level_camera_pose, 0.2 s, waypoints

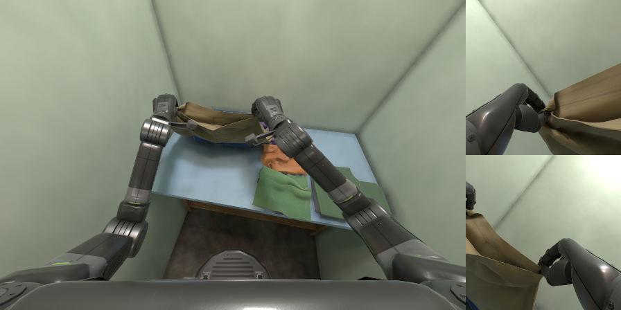R 83 342 483, -19 70 69, -17 -72 67, 0, tips 10 50 120, 21 52 124, 4 58 127, -12 50 122, -28 51 109. L -231 369 552, -7 70 71, 8 72 -69, 0, tips 14 -44 122, 17 -59 126, 3 -55 125, -13 -50 122, -27 -52 109. Base. Head 0 50. Camera 667, 0 77 64, 100 0 0
R521585371481570569483428567000t500500500i500500500m500500500r500500500l500500500 L442592388493570571508572431000t500500500i500500500m500500500r500500500l500500500 B500500500 E500500

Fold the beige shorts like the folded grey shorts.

R519589364482573566482432571000t509521489i498485493m501488493 L441596382493573568507568427000t505474486i503521491m501508496l500499500
